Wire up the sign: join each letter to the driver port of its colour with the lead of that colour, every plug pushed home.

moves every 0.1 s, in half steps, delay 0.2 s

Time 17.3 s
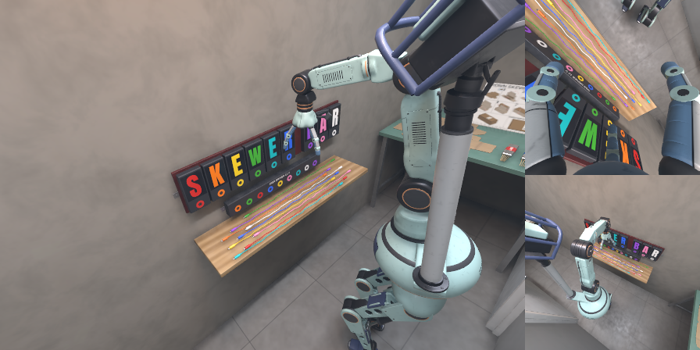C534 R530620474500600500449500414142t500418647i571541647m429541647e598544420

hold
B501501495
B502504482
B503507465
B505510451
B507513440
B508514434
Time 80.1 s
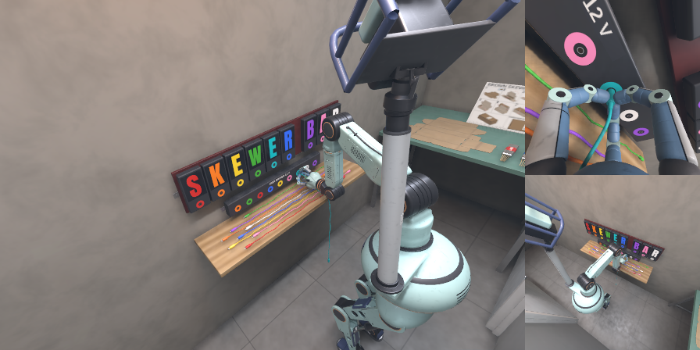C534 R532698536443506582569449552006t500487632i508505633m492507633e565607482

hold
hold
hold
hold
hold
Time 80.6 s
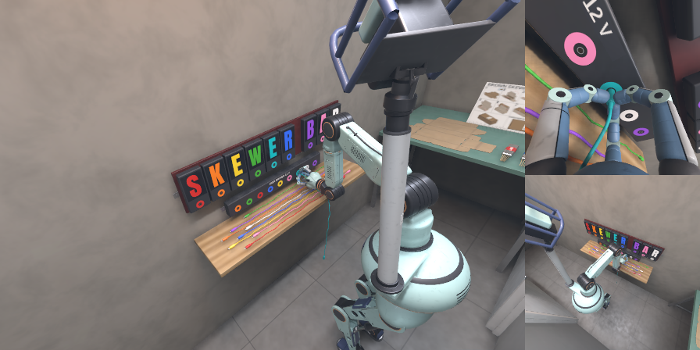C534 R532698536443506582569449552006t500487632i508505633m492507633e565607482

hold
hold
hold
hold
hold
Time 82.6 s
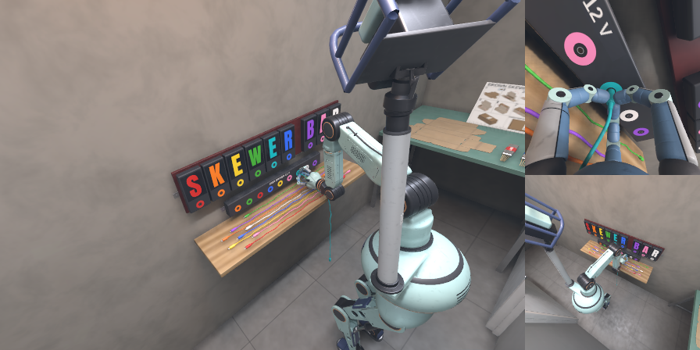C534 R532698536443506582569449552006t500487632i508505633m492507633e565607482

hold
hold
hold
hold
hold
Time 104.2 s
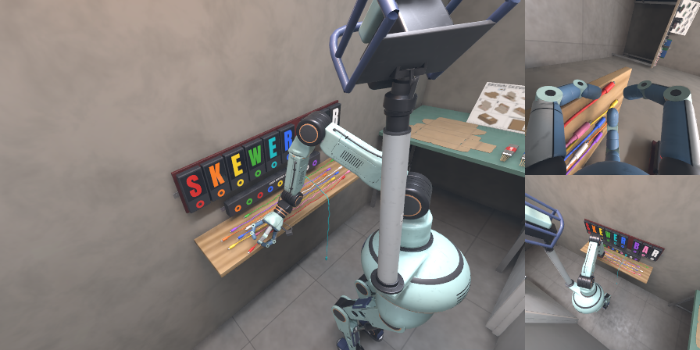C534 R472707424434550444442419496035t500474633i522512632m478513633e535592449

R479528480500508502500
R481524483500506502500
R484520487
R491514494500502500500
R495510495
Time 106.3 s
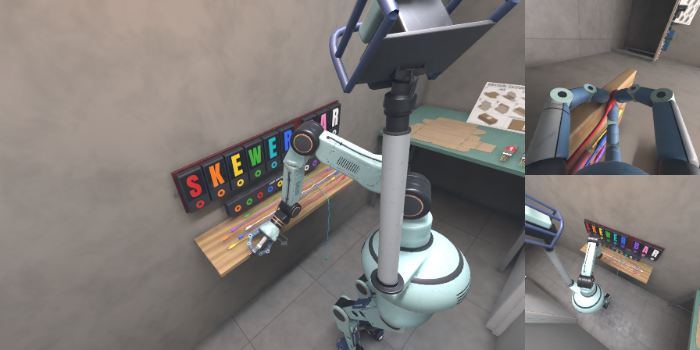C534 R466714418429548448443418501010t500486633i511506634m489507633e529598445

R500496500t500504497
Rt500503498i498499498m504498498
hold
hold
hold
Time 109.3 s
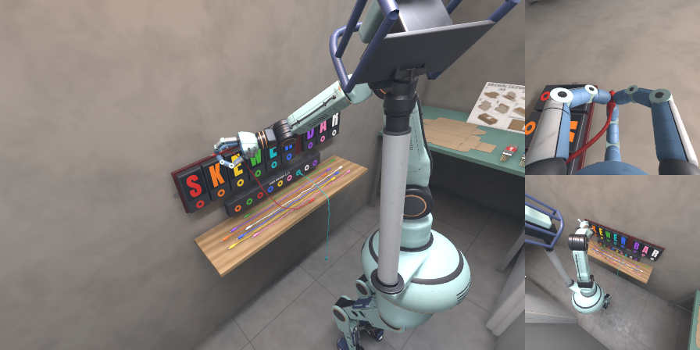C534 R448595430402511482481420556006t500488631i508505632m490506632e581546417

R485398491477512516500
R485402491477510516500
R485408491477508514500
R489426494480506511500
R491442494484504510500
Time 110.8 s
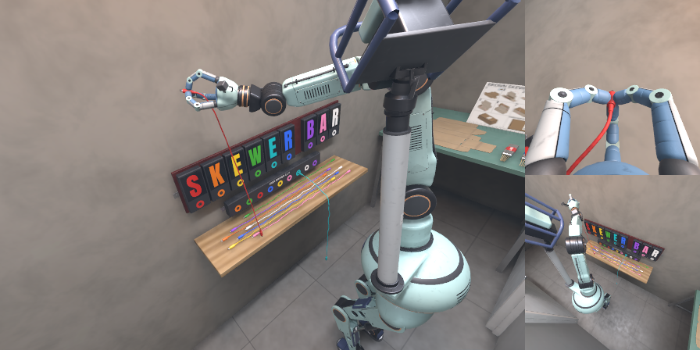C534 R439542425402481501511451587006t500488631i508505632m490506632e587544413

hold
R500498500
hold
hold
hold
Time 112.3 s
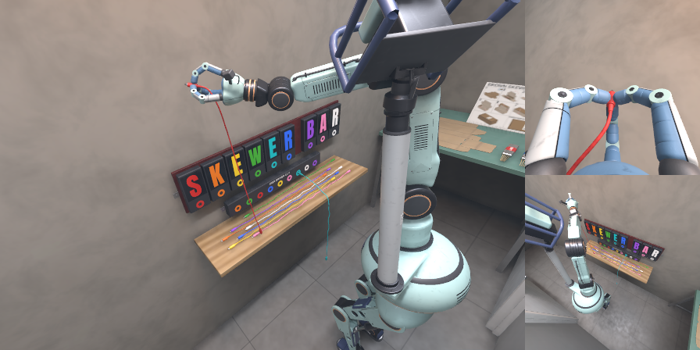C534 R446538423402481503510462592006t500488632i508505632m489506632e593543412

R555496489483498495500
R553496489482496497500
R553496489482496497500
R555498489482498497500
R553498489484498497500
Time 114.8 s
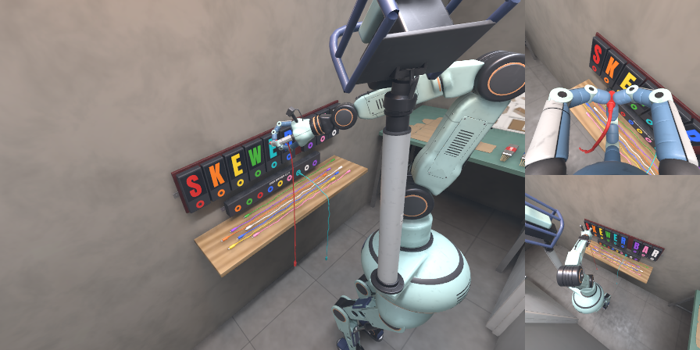C534 R498597440412540526535517592006t500488632i508505632m490506632e633546399

R511540520493504491500
R514556527490506488500e471494493
R517574531484510485500e452478498
R516586537484512485500
R511586534486510486500t499518486i477487476m526484470
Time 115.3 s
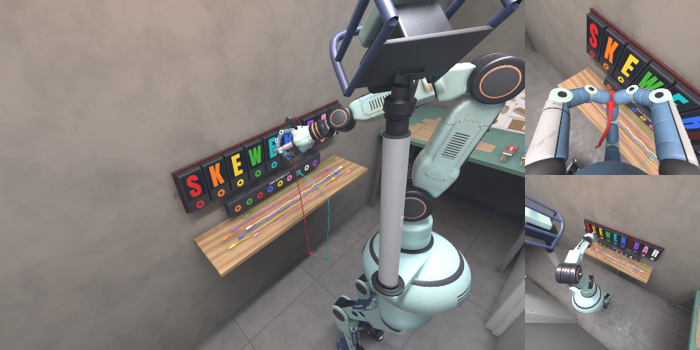C534 R501606444417549527541520589006t500488632i508505632m490506632e629547398

R506532511
R506508501500502498500
hold
hold
R498500500
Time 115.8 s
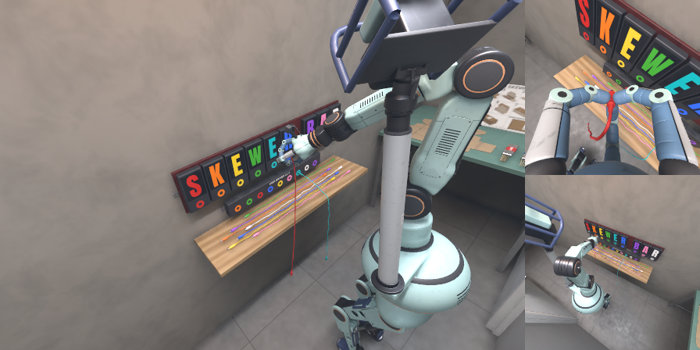C534 R503620449423558528548523585006t500488632i509505632m490506632e621543398

hold
hold
hold
hold
R497512506503502496500t499520483i475486472m527484466
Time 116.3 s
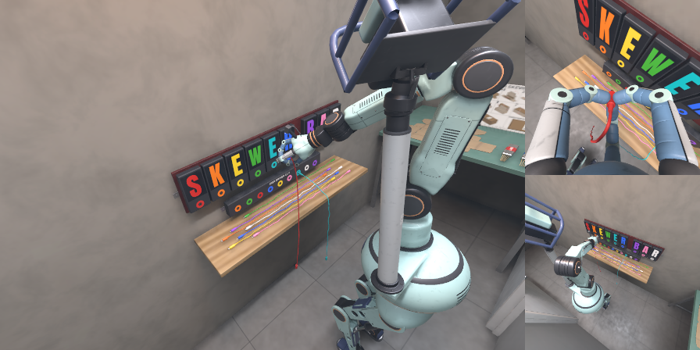C534 R503620449423558528548523585006t500488632i509505632m490506632e621543399

R496528510505506493500t499522481i474485469m529483462
R491546515512508488500t499522481
R487556520516510487500t499522481
R484568526521510485500t499522481
R483578528527510482500t499522481
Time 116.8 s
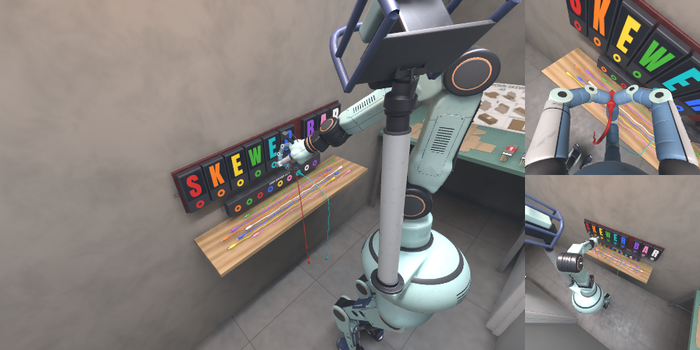C534 R502627452429561536553514584006t500488632i509505632m490506632e616542402

R483584530529512483500t499522481
R481584529531510483500
R481584529533508485500
R483586530535506488500
R483586530534502491500
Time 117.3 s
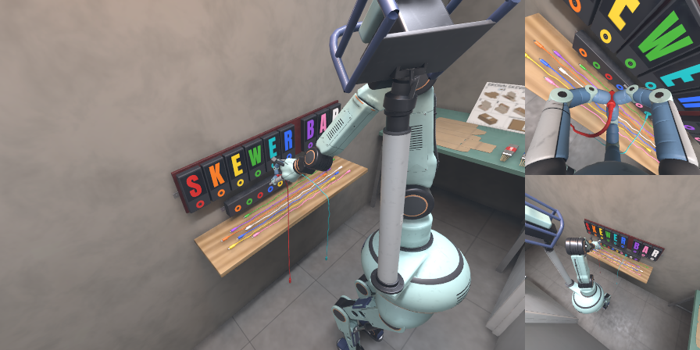C534 R497649461443559557561483578006t500488632i509505632m490506632e590543413

R483584532532500493500
R485588532533500497500
R485586532532498501500
R483588532530498505500
R485586532527496511500
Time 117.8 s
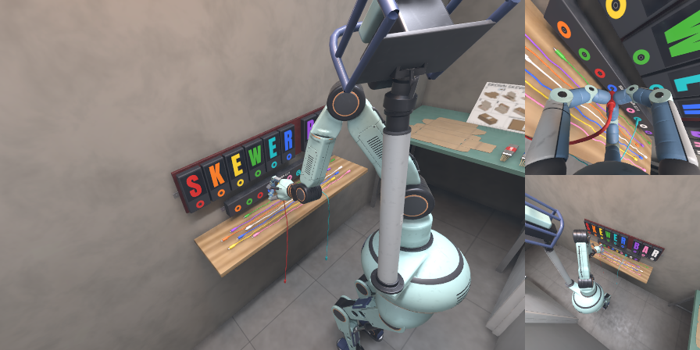C534 R493670469447544573560459569006t500488632i509505632m490506632e553559422

R485584532526494514500
R482578534523494518500
R480564535517496517500
R478544537512498514500
R479520531507498509500
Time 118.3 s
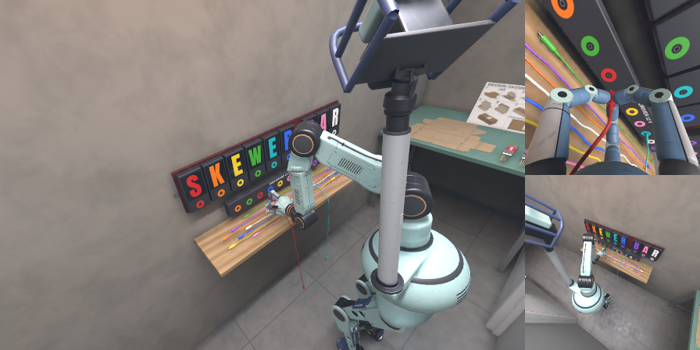C534 R487695479440517579563449559006t500488632i509505632m490506632e526594435

R484506524
R490500512
R495500505
hold
hold
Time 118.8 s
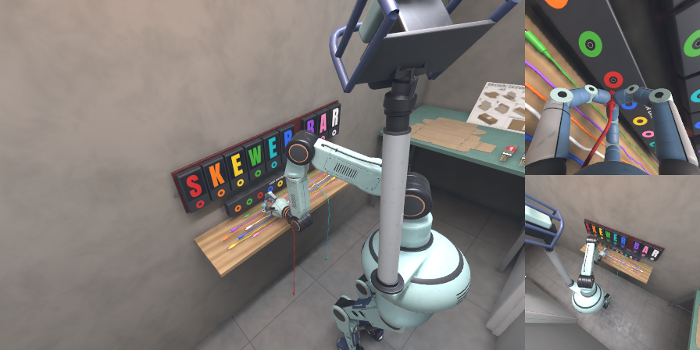C534 R483699485439510578565451557006t500488632i509505632m490506632e524605440

hold
hold
hold
Rt499522481m529482461
Rt499522481
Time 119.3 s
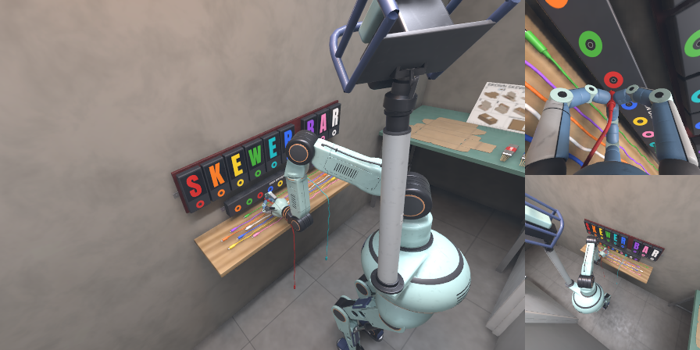C534 R483699485439510578565450557006t500488632i509505632m490506632e524605441

Rt499522481
Rt499522480
hold
hold
hold
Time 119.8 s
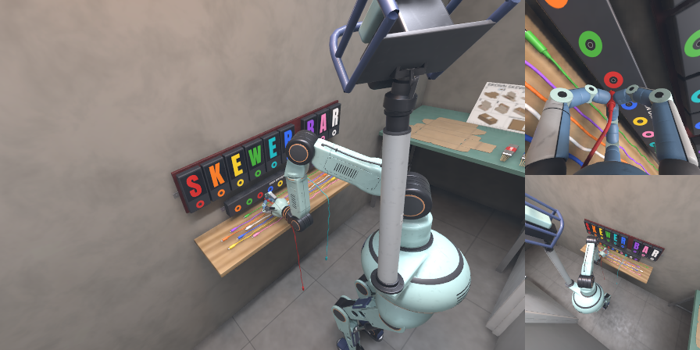C534 R483699485439510578565450557006t500488632i509505632m490506632e524605441

hold
hold
hold
Rt499522480i474485470
Rt499522480
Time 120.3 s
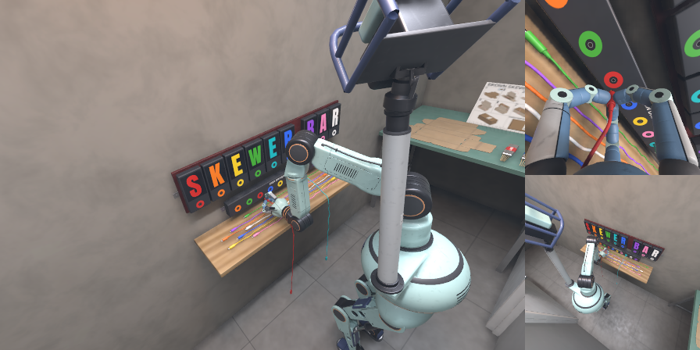C534 R483699485439510578565450557006t500488632i509505632m490506632e524605441

Rt499523480
Rt499523480
Rt499522480
Rt499522480
Rt499523480
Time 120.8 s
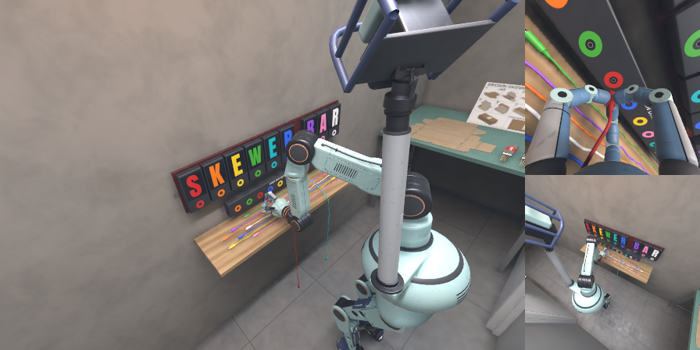C534 R483699485439510578565450557006t500488632i509505632m490506632e524605441

Rt499523480
Rt499523480
Rt499523480
Rt499523480
Rt499523480
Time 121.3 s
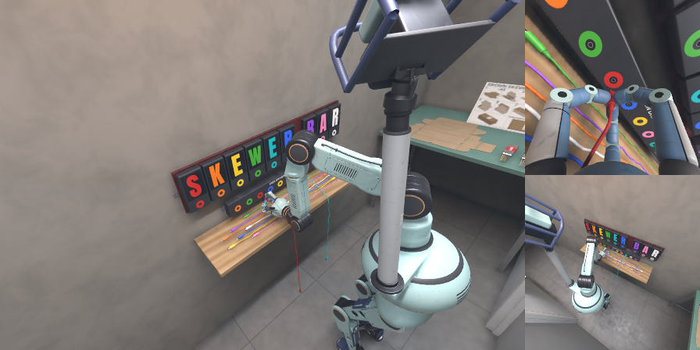C534 R483699485439510578565450557006t500488632i509505632m490506632e524605441

Rt499523480
Rt499523480
Rt499523480
Rt499523480
R498500502502500500500t499523480
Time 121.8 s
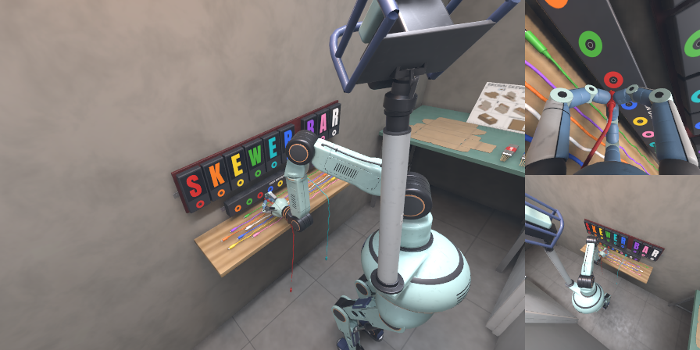C534 R483699485439510578565450557006t500488632i509505632m490506632e524605441

R492500509504500503500t499523480
R487500516506498503500t499523480
R480502523505496505500t499523480
R478502525505498505500t499523480i474485471
R480500523t499523480
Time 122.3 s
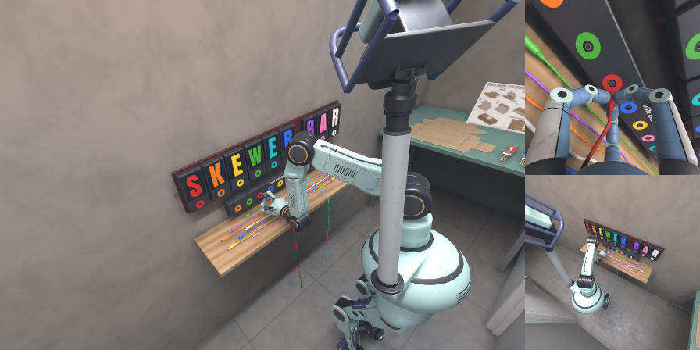C534 R481698488438507578566450556006t500488632i509505632m490506632e524607442

R483500519t499523480
R485500518500498500500t499523480
R485500520t499522480
R484500522t499522480
R487500518t500523479i472484466m529484467
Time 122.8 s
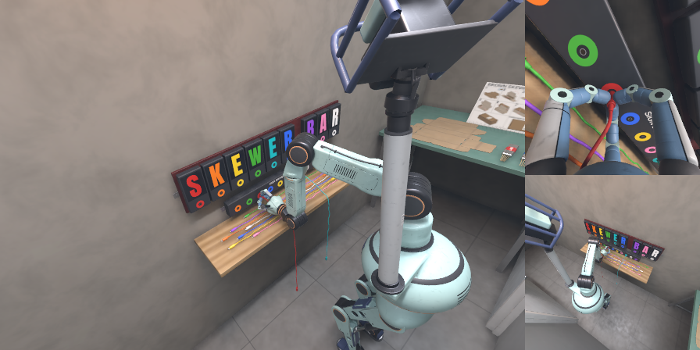C534 R477698492437504578566450556006t500488632i509505632m490506631e525609444

hold
hold
hold
hold
hold
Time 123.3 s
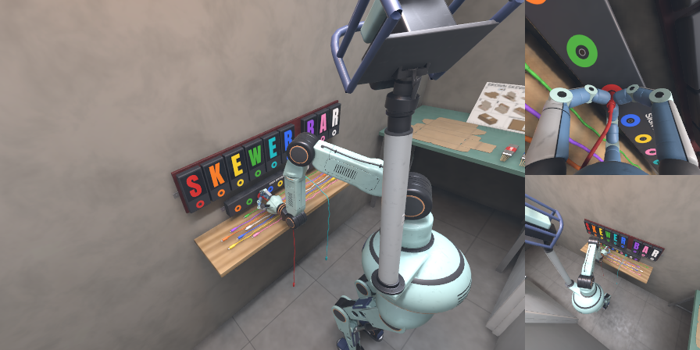C534 R476698492437504577566450556007t500488631i509505631m490506631e525609445

hold
hold
hold
hold
hold
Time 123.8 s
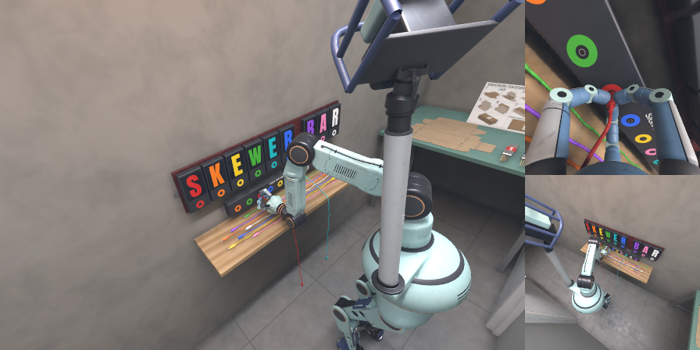C534 R476698492437504577566450556007t500488631i509505631m490506631e525609445

hold
hold
hold
hold
hold
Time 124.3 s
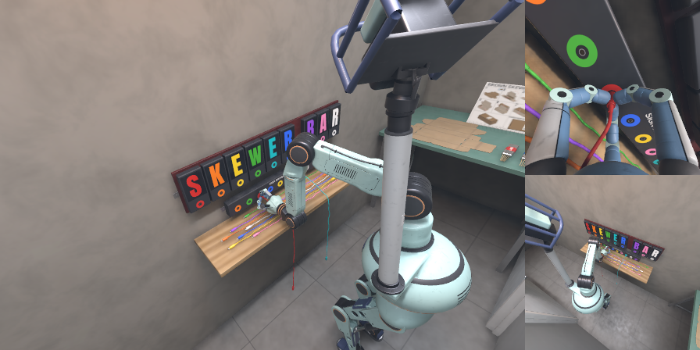C534 R476698492437504577566450556007t500488631i509505631m490506631e525609445

hold
hold
hold
hold
hold
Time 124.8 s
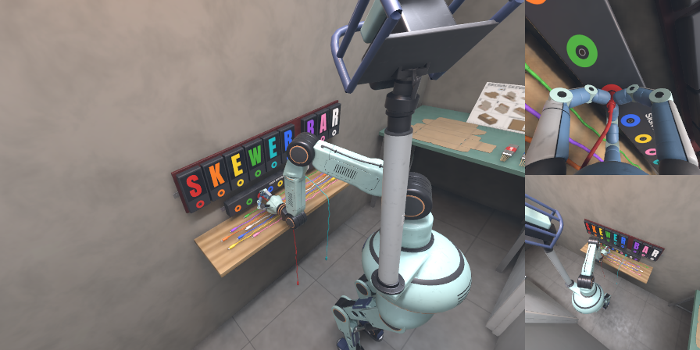C534 R476698492437504577566450556007t500488631i509505631m490506631e525609445

R495500507
R502500500
R502500498
hold
hold
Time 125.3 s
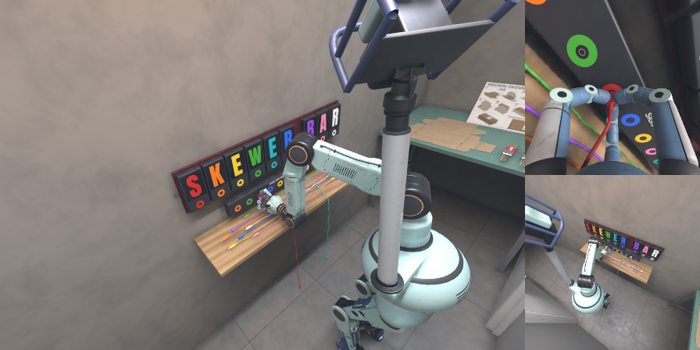C534 R477698492437504577566450556006t500488632i509505632m490505631e525609445

hold
hold
hold
hold
hold
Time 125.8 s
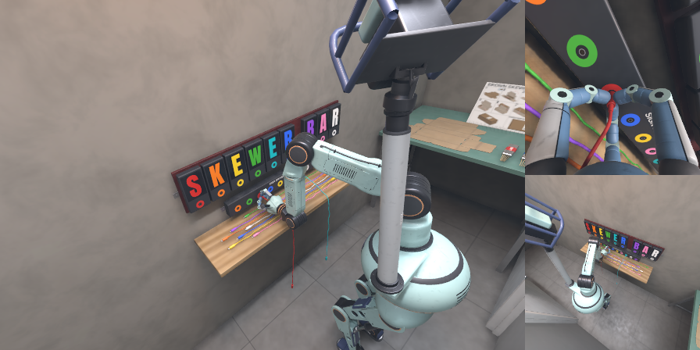C534 R477698492437504578566450556006t500488632i509505632m490506632e525609445

hold
hold
hold
hold
hold
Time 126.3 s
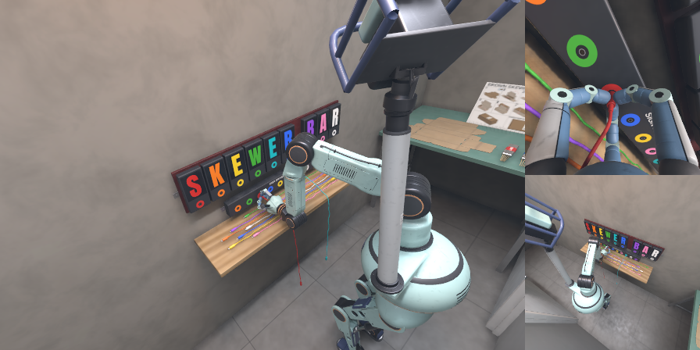C534 R477698492437504578566450556006t500488632i509505632m490506632e525609445

hold
hold
hold
hold
hold
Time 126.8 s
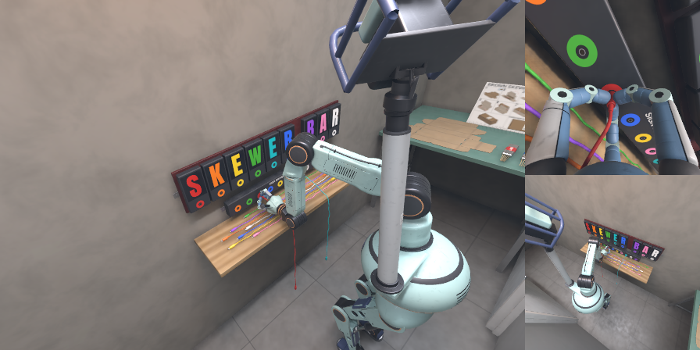C534 R477698492437504578566450556006t500488632i509505632m490506632e525609445

hold
hold
hold
hold
hold
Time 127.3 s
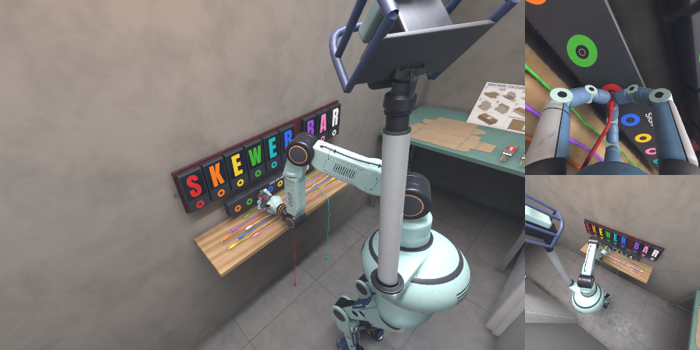C534 R477698492437504578566450556006t500488632i509505632m490506632e525609445

hold
hold
hold
hold
hold
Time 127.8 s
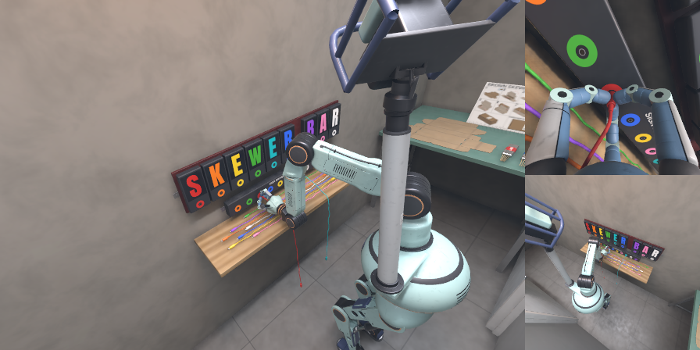C534 R477698492437504578566450556006t500488632i509505632m490506632e525609445

hold
hold
hold
hold
hold
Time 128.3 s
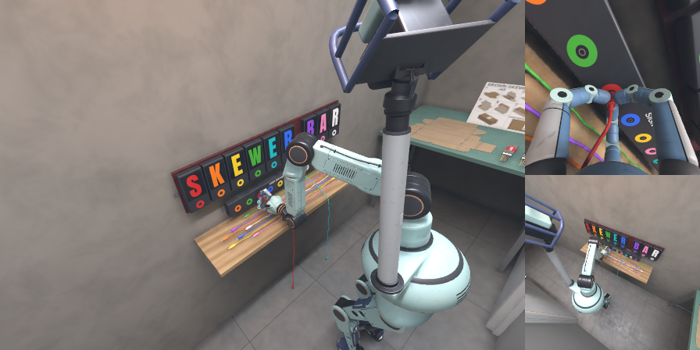C534 R477698492437504578566450556006t500488632i509505632m490506632e525609445

hold
hold
hold
hold
hold
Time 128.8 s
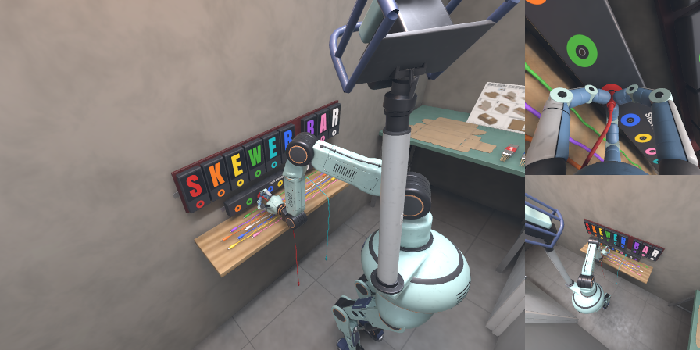C534 R477698492437504578566450556006t500488632i509505632m490506632e525609445

hold
hold
hold
hold
hold
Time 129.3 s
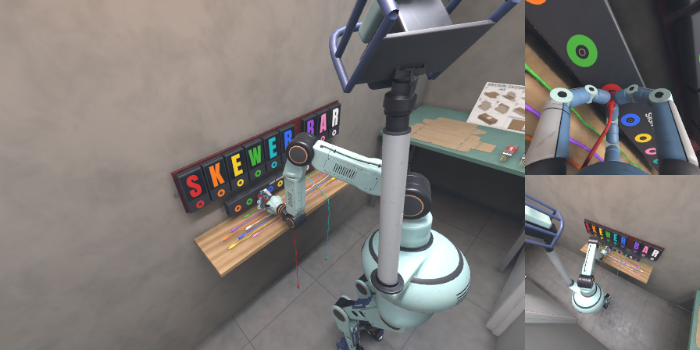C534 R477698492437504578566450556006t500488632i509505632m490506632e525609445

hold
hold
hold
hold
hold
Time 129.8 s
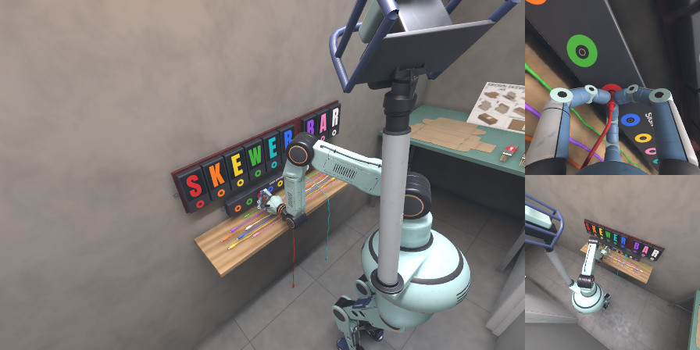C534 R477698492437504578566450556006t500488632i509505632m490506632e525609445

hold
hold
hold
hold
hold
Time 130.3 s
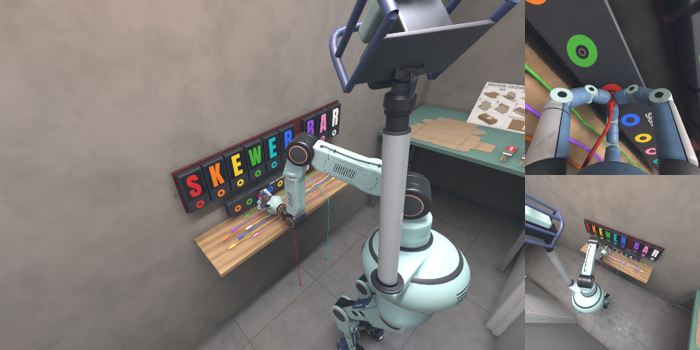C534 R477698492437504578566450556006t500488632i509505632m490506632e525609445

hold
hold
hold
hold
hold
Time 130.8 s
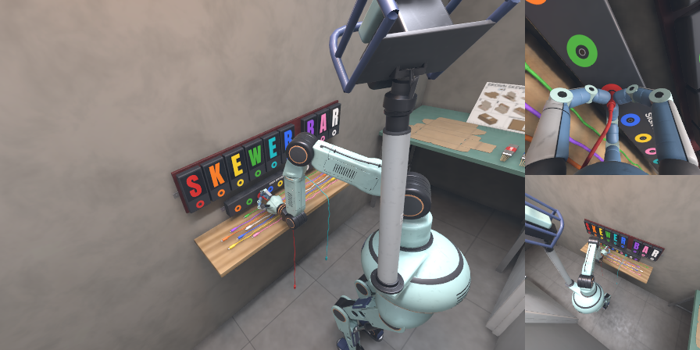C534 R477698492437504578566450556006t500488632i509505632m490506632e525609445

hold
hold
hold
hold
hold
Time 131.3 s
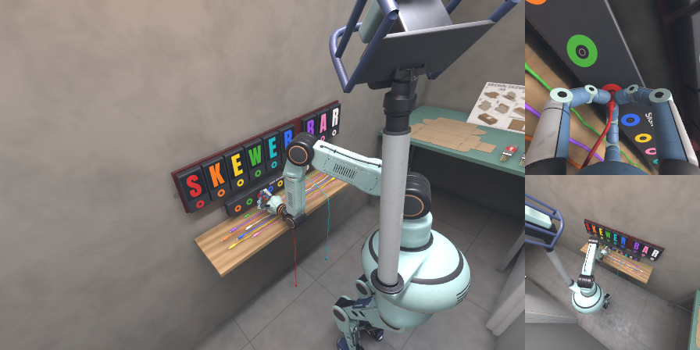C534 R477698492437504578566450556006t500488632i509505632m490506632e525609445

hold
hold
hold
hold
hold
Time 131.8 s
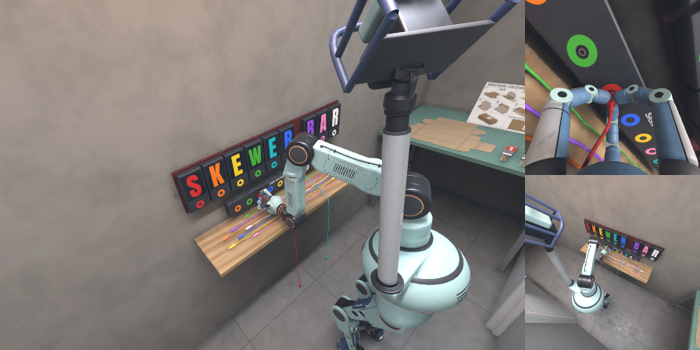C534 R477698492437504578566450556006t500488632i509505632m490506632e525609445

hold
hold
hold
hold
hold
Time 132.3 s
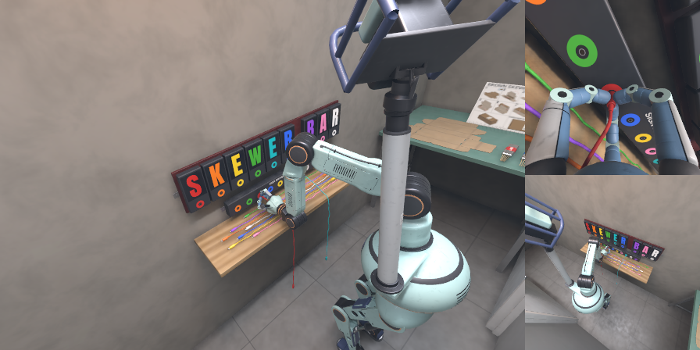C534 R477698492437504578566450556006t500488632i509505632m490506632e525609445

hold
hold
hold
hold
hold
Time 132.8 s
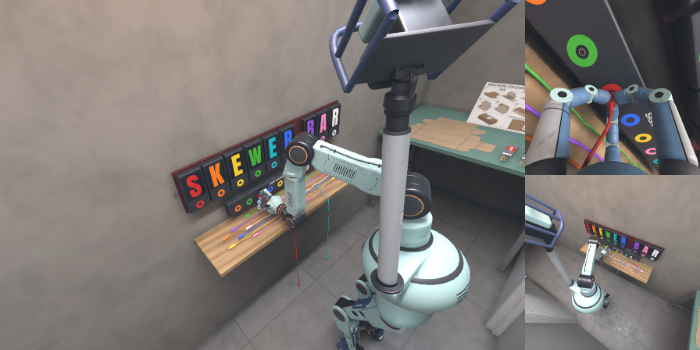C534 R477698492437504578566450556006t500488632i509505632m490506632e525609445

hold
hold
hold
hold
hold
